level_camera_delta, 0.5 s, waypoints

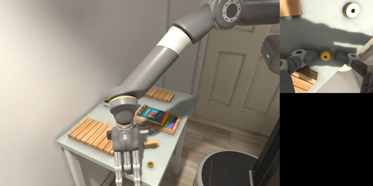R -53 595 462, 0 100 0, 9 0 -100, 31, tips 0 -28 158, 30 121 160, 0 26 160, -30 121 160. Base. Camera 599, 0 53 85, 100 1 0

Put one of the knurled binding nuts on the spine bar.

R500501500500500500485t500507500i500503497m500492500r500503497 B500500500
